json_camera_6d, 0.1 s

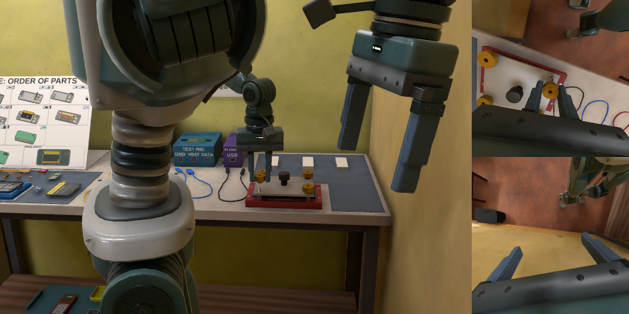R 140 0 482, -14 94 31, -21 -33 92, 110. L 59 48 1157, 3 94 33, -100 2 2, 27. Base. Camera 500, -3 -94 -33
{"right": {"position": [0.140, 0.000, 0.482], "rotation": [-0.967, -0.068, -0.246, -0.210, -0.334, 0.919], "gripper": 0.110}, "left": {"position": [0.059, 0.048, 1.157], "rotation": [-0.015, 0.328, -0.944, -1.000, 0.019, 0.022], "gripper": 0.027}, "base": [0.000, 0.000, 0.000]}

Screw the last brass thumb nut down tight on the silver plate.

{"right": {"position": [0.140, 0.000, 0.482], "rotation": [-0.967, -0.068, -0.246, -0.210, -0.335, 0.919], "gripper": 0.110}, "left": {"position": [0.057, 0.053, 1.150], "rotation": [0.231, 0.310, -0.922, -0.972, 0.106, -0.208], "gripper": 0.023}, "base": [0.000, 0.000, 0.000]}
